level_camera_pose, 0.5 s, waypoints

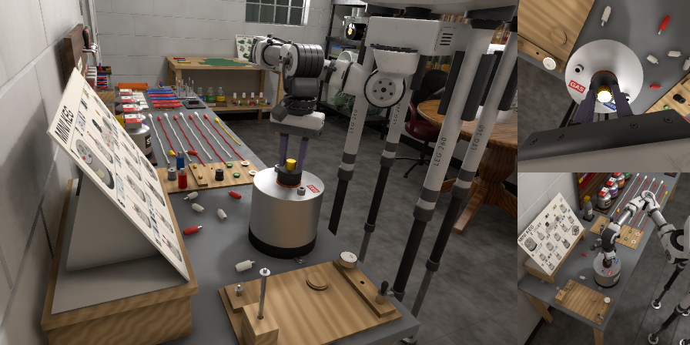R 99 306 703, 0 100 -1, -93 0 36, 32. Base. Camera 518, 3 43 90, 100 -7 0
R525577426500600499407500536032 B500500500

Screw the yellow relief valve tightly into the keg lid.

R524577426500600500427500431032
